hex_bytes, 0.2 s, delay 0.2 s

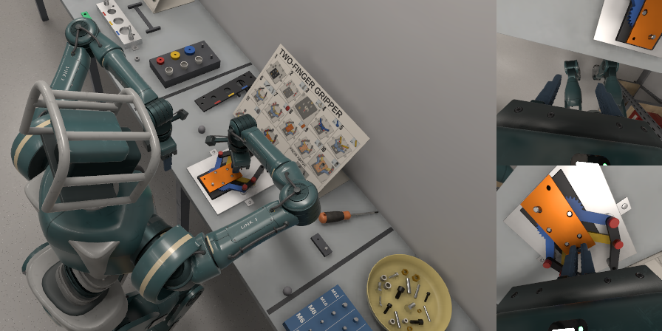R 107 1144 717, 0 100 0, -21 0 98, 8. L -117 1090 700, 0 100 0, 56 0 -83, 65. Base. Camera 1995, 11 84 53, 99 -13 0

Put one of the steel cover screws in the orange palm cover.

8008018008197FED0ED6A800800800800800800685800800800
